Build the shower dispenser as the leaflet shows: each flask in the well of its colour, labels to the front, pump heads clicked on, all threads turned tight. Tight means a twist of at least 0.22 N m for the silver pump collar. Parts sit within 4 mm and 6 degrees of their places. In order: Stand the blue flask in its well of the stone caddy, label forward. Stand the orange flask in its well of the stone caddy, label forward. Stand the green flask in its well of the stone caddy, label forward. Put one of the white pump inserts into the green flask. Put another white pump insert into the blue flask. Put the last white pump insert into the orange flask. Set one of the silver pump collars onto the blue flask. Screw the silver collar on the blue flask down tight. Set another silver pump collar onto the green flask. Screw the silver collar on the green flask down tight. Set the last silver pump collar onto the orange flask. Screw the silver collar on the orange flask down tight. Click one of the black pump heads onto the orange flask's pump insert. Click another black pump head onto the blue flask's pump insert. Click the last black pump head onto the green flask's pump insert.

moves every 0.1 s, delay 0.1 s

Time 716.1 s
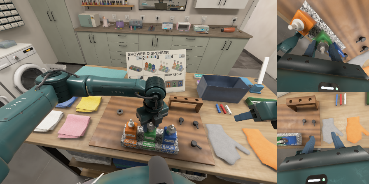C542 R597582310500590543600498503055e637536223 L515607318501600501587499550046e439551318

hold
hold
L500500500500500500480
hold
hold
hold
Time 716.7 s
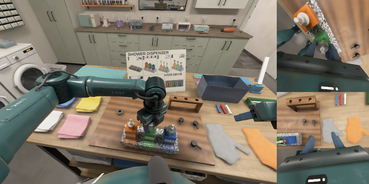C542 R597582310500590543600498503055e637536223 L515607318501600501580498560038e439552318

L500500500500504500500
L500500500500525501500
L500500500500548501500
L500500500500560500500
L499500500501562500500
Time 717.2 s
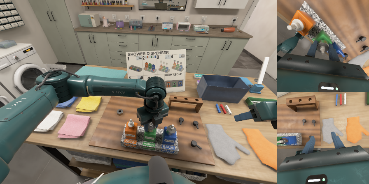C542 R597582310500590543600498503055e637536223 L515607318501600501595499530036e439551318

L499500500501562500500
L499500500501562501500
L500500500501562501500
L500500500501562501500
L500500501501562500500
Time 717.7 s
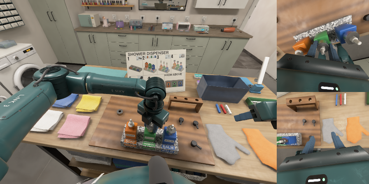C542 R597582310500590543600498503055e636536223 L515607318501600502569500427036e439547318

L499501501501562500500e500490501
L499501501501562500500
L500501501501562500500
L500501501501562500500
L500501501501562500500
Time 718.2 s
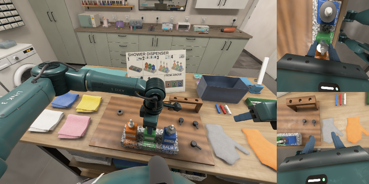C542 R597583310500590543600498503055e637536224 L515607318501600501454501411036e440544319

L500500501502562499500
L500500501501562499500
L501501501501563499500
L501501501501563499500
L501501501501562499500
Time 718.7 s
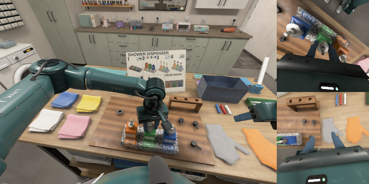C542 R597582310500590543600498503055e637536223 L515607318501600501400501491036e440542319

L501501501501562499500
L501501501501562499500
L501501500500558499500
L501500500500538499500
hold
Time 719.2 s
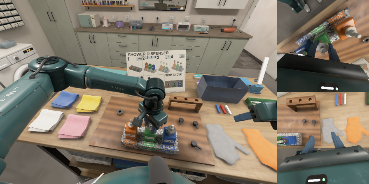C542 R597582310500590543600498503055e637536223 L515608318501600501447500585036e440540319

hold
L501500500500500500500
hold
hold
L500500500500499499510
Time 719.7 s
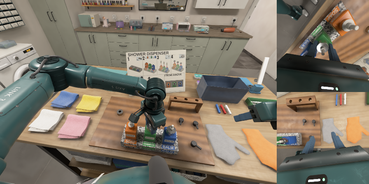C542 R597582310500590543600498503055e637536223 L515608318501600501459499591036e441540319

L500500500500494499500
L500500500500476500500e501499500
L500500500500456500500
L500500500500445500500
L500501500499443500500
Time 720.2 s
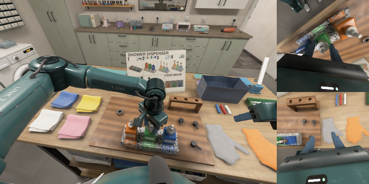C542 R597583310500590543600498503055e637536223 L515608318501600502424500565046e440541319

L500500500499443500500
L500500500500443500500
L500500500500443500500
L500500500500443500500
L500500500500443500500
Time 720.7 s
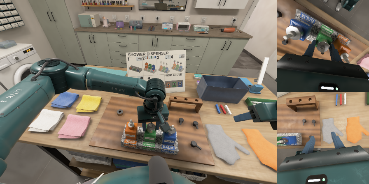C542 R597583310500590543600498503055e637536223 L515608318501600502405501469046e440543319

L500500500499443500500e500501500
L500500500499443500500
L500500500500443500500
L499500500500444501500
L500500500500444500500
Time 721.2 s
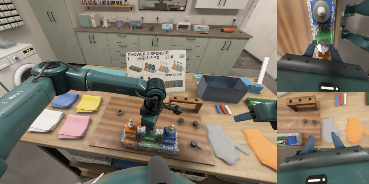C542 R597583310500590543600498503055e637536223 L515608318501600501468502405046e440544319

L500500500500443500500
L500501500500443500500
L500500500500443500500
L500500500500443500500
L500500500499443500500
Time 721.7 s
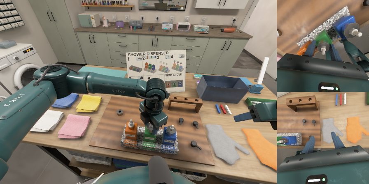C542 R597583310500590543600498503055e637536223 L515608318500600501565501424046e440547318

L500500500499443500500
L500500500500443500500
L500500500500447501500
L500500500500466500500
L501500500500487500500
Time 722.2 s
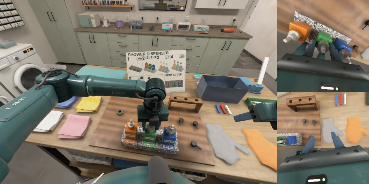C542 R597583310500590543600498503055e637536223 L515608318500600501599500514046e439551318

hold
L500500500
L500500500500500500480
hold
L500500500
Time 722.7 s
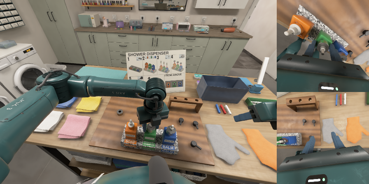C542 R597583310500590543600498503055e637536223 L515608318500600501597499526045e439551318

hold
L500500500500504500500
L500500500500523500500
L500500500500543500500
L500500500500554500500
